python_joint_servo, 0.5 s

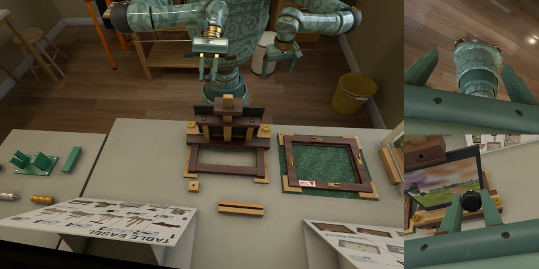R joints 114 36 -94 124 96 -127 -36, 537 -169 1109, 76 -26 -60, -29 -96 4, 28. L joints 82 38 -70 123 132 -132 130, 398 137 964, 0 0 -100, -1 -100 0, 97. Torso joints 292. Base. Camera 1097 -232 1584, -58 2 -81, 15 99 -8
right.servo_j([1.994, 0.630, -1.634, 2.167, 1.678, -2.212, -0.637])
right.gripper.move(0.028)
left.servo_j([1.432, 0.655, -1.228, 2.148, 2.303, -2.309, 2.272])
left.gripper.move(0.097)
torso.move(0.292)
base.move(0.000, 0.000, 0.000)

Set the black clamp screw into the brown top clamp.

right.servo_j([1.882, 0.411, -1.766, 2.042, 1.127, -2.285, -0.501])
right.gripper.move(0.000)
left.servo_j([1.433, 0.654, -1.229, 2.149, 2.303, -2.309, 2.273])
